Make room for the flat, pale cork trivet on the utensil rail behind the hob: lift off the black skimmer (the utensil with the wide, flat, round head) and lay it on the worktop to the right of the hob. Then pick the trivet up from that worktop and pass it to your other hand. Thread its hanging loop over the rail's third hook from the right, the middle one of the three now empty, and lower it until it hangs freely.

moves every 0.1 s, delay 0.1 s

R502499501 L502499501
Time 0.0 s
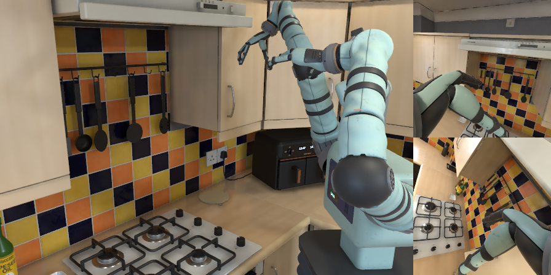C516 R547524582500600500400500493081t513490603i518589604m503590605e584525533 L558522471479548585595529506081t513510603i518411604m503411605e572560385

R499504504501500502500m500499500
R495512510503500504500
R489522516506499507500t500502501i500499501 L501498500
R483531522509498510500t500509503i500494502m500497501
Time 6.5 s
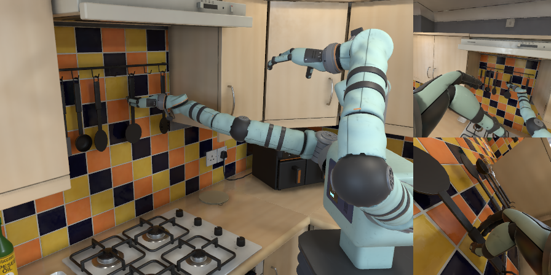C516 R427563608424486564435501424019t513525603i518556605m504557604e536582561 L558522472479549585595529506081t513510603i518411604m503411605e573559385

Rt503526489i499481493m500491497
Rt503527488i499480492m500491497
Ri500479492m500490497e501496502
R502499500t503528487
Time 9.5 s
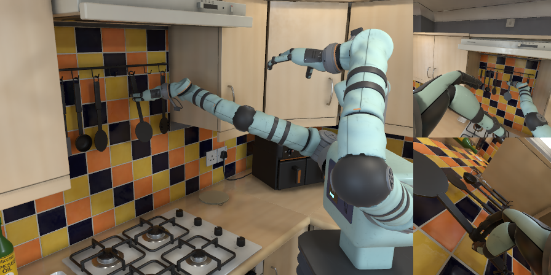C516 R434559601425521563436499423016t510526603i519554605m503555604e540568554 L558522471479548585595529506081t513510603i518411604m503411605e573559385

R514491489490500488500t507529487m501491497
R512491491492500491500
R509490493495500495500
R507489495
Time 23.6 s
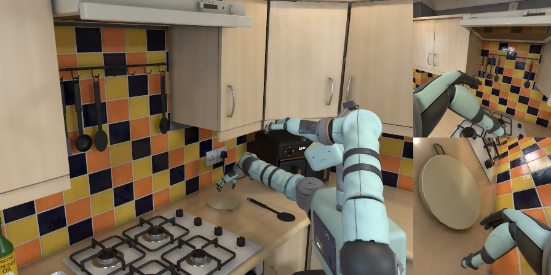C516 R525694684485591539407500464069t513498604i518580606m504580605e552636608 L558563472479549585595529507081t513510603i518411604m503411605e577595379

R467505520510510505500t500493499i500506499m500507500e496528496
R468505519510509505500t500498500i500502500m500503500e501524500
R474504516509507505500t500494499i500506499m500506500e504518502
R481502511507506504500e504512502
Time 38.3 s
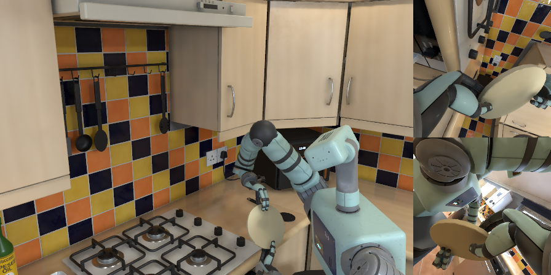C516 R556654546514584447526445420022t513525603i518558605m504560605e553580537 L562680530528426560534449421005t511471604i518454604m503452605e565701413

Rt499499500i500500501m500500501
Rt500507498i500496499m500498499
Rt500501500i500497500m500496500
Rt500500501i500497500m500495500
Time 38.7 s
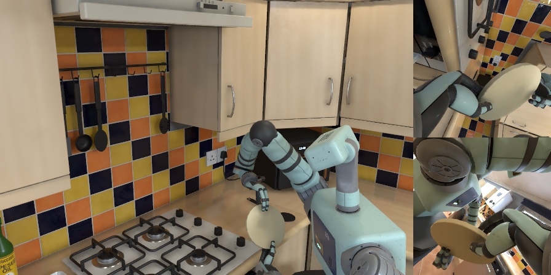C516 R556654546514584447526445420020t513525604i518557605m504559605e553580537 L562681530528426560534449421005t512470604i517453605m503452605e565701413

R501499499
Rt500502500i500499500m499500500
Rt501509498i500494499m500498499
Rt500502500i500499500m500499500
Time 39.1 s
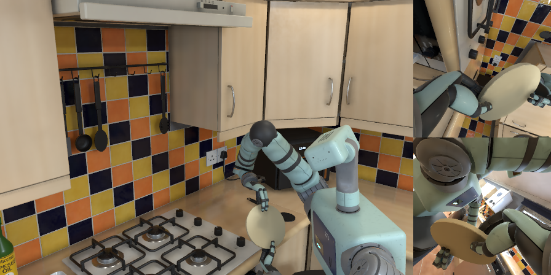C516 R556654546514584447526445420015t513526604i517554605m503555605e553580537 L562681530528426560534449421005t512470604i517453605m503452605e565701413

Rt500505499i500496499m500497500
Rt499496501i500502501m500497501
Rt500503499i500497499m500499499
Rt501510497i500493498m500498499
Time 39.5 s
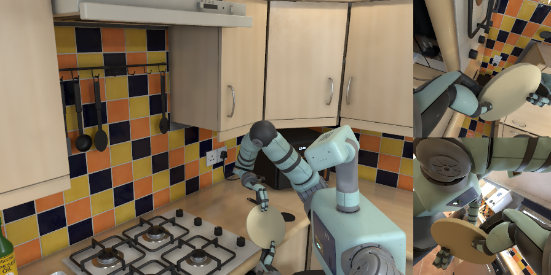C516 R556654546514584447526445420010t513529604i518551605m503552605e553580537 L562680530528426560534449421005t512470604i517453605m503452605e565701413

Rt502517494i500489496m500496498
Rm500495498 Lt503484493i500510496
Ri499490497
Ri499490496m501495498
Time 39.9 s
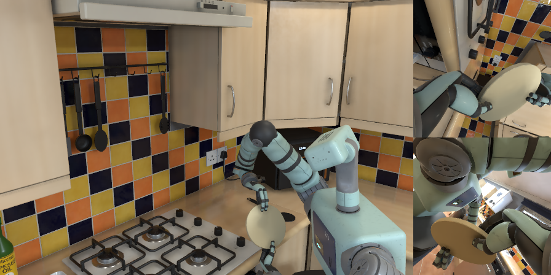C516 R556654546514584447526445420006t513532603i518549604m503551604e553580537 L562680530528426560534449421005t512470604i517453605m503452605e565701413

Ri499489496
Rt501515494m500495498
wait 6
Lt501492498i500505499m500503499
L501499499t499500500i500501500m500501500
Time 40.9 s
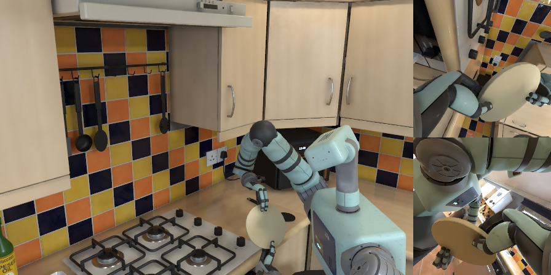C516 R556654546514584447526445420005t513532603i518549605m503551604e553580537 L562680530528426560534449421005t513470603i517453605m503452605e565701413

Lt500501500i500499500m500499500
R502499500 Lt500501500i500498500m500498500
Lt500501500i500498500m500497500
Lt500502500i500497500m500497500
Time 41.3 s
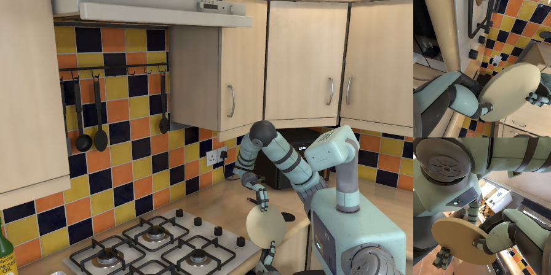C516 R556654546514584447526445420005t513532603i518549605m503551604e553580537 L562681530528426560534449421009t513472604i517451605m503451605e565701413

Lt500509500i500491500m500490500
Lt500508500i500491500
hold
hold
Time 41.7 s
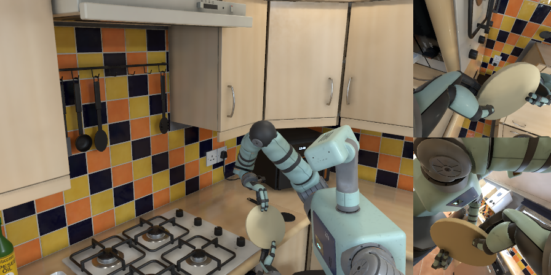C516 R556654546514584447526445420005t513532603i518549605m503551604e553580537 L562681530528426560534449421023t512478604i517444605m503443605e565701413

Lt500502500
Li501499500
hold
L501499499
L500500499
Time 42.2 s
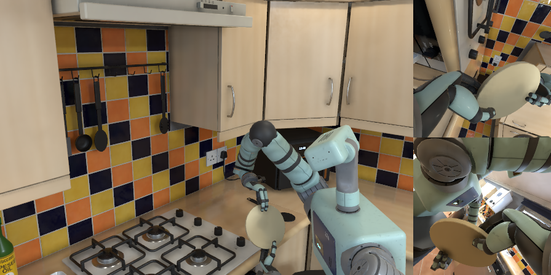C516 R556654546514584447526445420005t513532603i518549605m503551604e552580537 L562681530528426560534449421029t512482604i518440605m503440605e565701413

hold
L500501497t500501500i500499500m500498500
L499505494
L497510490t500504500i500496500m500496500
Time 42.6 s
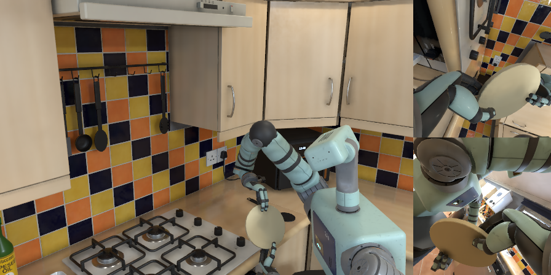C516 R556654546514584447526445420005t513532603i518549605m503551604e553580537 L562682529528426560534449421030t512482604i518440605m503439605e564701412

L494515486
L493518484t501505500i500495500m500495500
L493519484
L494516486t500504500i500497500m500497500
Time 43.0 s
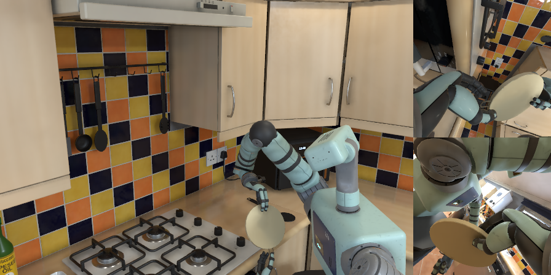C516 R556654546514584447526445420005t513532603i518549605m503551604e553580537 L559689523528426561534449421039t513486604i518435605m503435605e563698408

R501498500 L495512489
L498507493
hold
hold
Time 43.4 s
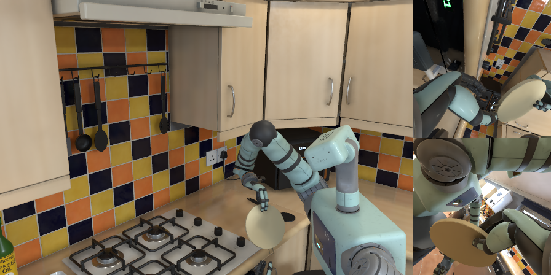C516 R556654546514584447526445420005t513532603i518549605m503551604e553580537 L557694519528426560534449421044t512489604i518433605m503433605e563696405

L501499500
hold
R491495504504498502500
R472490512510495505500
R460486516514493507500
R457484517515493509500
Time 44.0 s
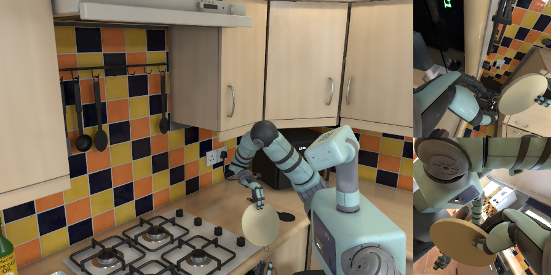C516 R547652550512589457533455417005t513532603i518549605m503551604e554580534 L557694519528426560534449421044t512489604i518433605m503433605e563696405

R457483518515494510500
R457483519515495510500
R459482519515495511500
R460480519514496512500
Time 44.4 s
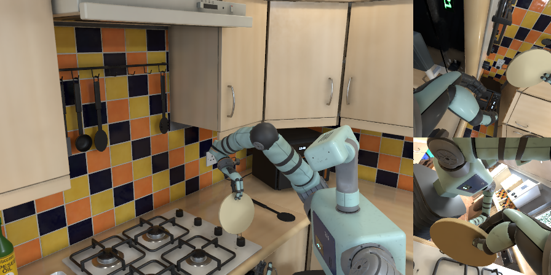C516 R530646557504597476544477413005t513532603i518549605m503551604e553581532 L557694519528426560534449421044t512489604i518433605m503433605e563696405

R462478519514498513500
R464477519514499513500
R466476518514500513500
R469475518514502514500
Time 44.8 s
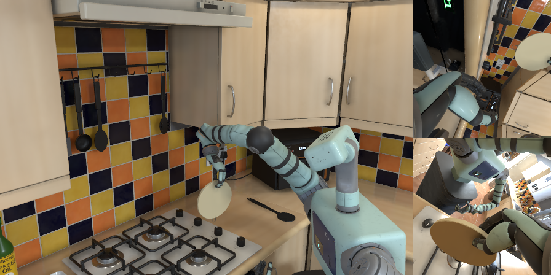C516 R509636567484599499550507414005t513532603i518549605m503551604e548585532 L557694519528426560534449421044t512489604i518433605m503433605e563696405

R472474517514503514500
R474473516514504514500
R477473515514505514500
R479473514514506513500
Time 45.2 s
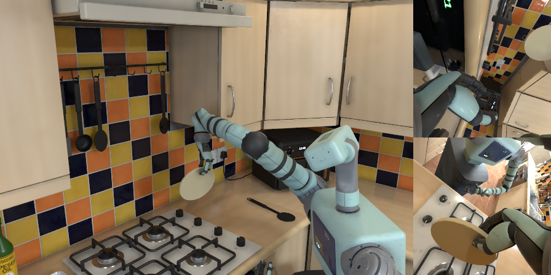C516 R496625575465592520542535416005t513532603i518549605m503551604e544590531 L557694519528426560534449421044t512489604i518433605m503433605e563696405

R481473513514507513500t502515494i499488495
R484473512513508513500
R486472510513508512500
R488473509514508511500
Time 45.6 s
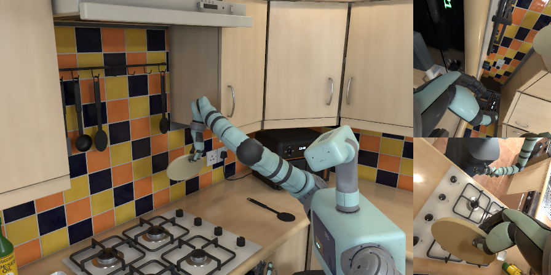C516 R487613581453578542524557421005t513532603i518548605m503551604e540596530 L557694519528426560534449421044t512489604i518433605m503433605e563696405

R489474509515509511500
R490473508514509510500
R492474507514509509500
R493475506515509509500
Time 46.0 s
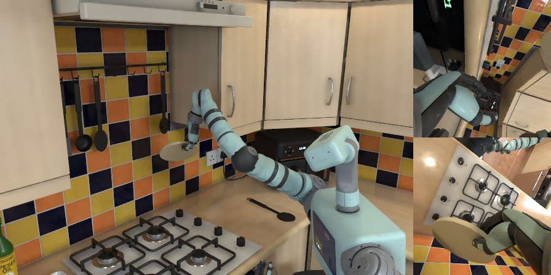C516 R481601585450559563505574433005t513532603i518548604m503551604e536602531 L557694519528426560534449421044t512489604i518433605m503433605e563696405

R494475505516508508500
R494475505516508508500
R495475504516508507500
R496476503517507506500
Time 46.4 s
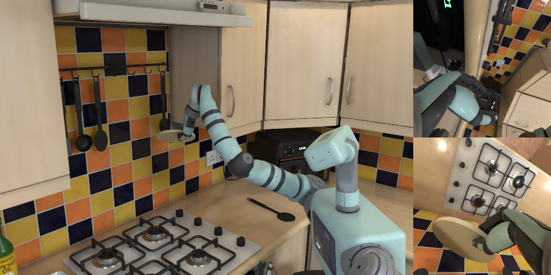C516 R478591588452539579489586450005t513532603i518548604m503551604e534606532 L557694519528426560534449421044t512489604i518433605m503433605e563696405

R496478502517505506500
R495478501518504506500
R495479500518504506500
R496481500518503505500
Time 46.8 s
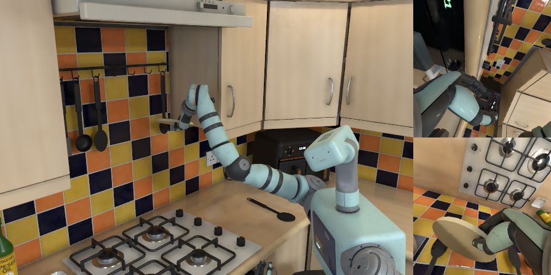C516 R475579589458510590476595479005t513531603i518548604m503551604e532611533 L557694519528426560534449421044t512489604i518433605m503433605e563696405

R496483500519501505500
R495484499519500505500
R495485499519499504500
R495487498519497504500
